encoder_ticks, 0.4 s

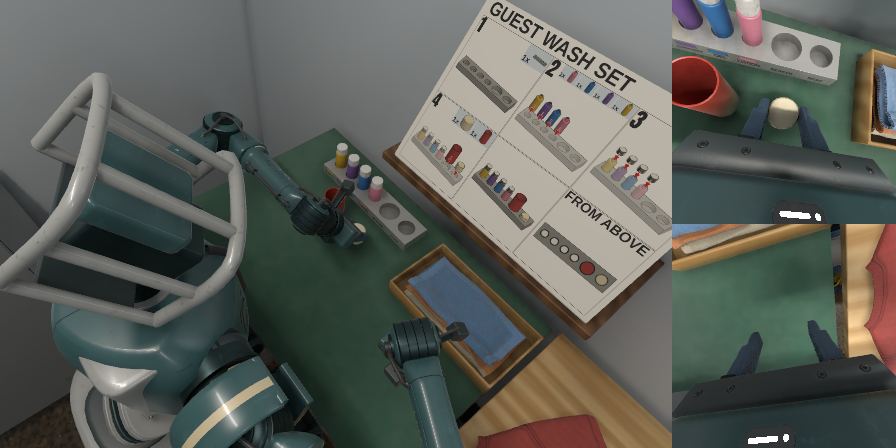R joints 112 78 -108 140 -93 84 -119, 328 -274 122, 17 0 -99, 0 -100 0, 64. L joints 74 28 -90 117 34 -89 89, 484 57 60, 65 0 -76, 0 -100 0, 41. Torso joints 279. Base. Camera 41 -383 939, 38 45 -81, 79 -61 4
3327,2933,818,3636,995,3005,699,64,2888,2368,1028,3374,2432,1041,3059,41,279,0,0,2048

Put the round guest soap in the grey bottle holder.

3326,2933,817,3636,995,3004,699,64,2912,2304,1049,3266,2463,1063,3017,37,279,0,0,2048
